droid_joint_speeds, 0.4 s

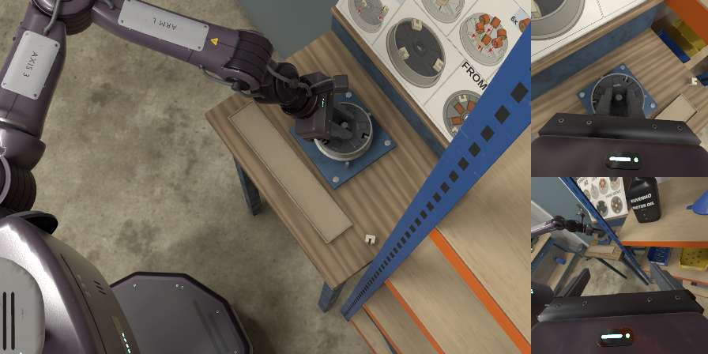R joints 83 128 -69 121 -50 56 -88, 348 -391 316, 52 69 -51, 54 -72 -43, 110. L joints 94 50 -111 96 -36 -7 -79, 621 159 81, 51 -33 -80, -55 -84 0, 26. Torso joints 724. Base. Camera 332 -192 1291, 9 26 -96, 89 -46 -4

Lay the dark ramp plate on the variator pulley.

[0.00, 0.00, 0.00, 0.00, 0.00, 0.00, 0.00, 0.00, -0.03, -0.01, -0.01, -0.01, 0.03, -0.01, -0.01, 0.86, 0.000, 0.000, 0.000, 0.000]
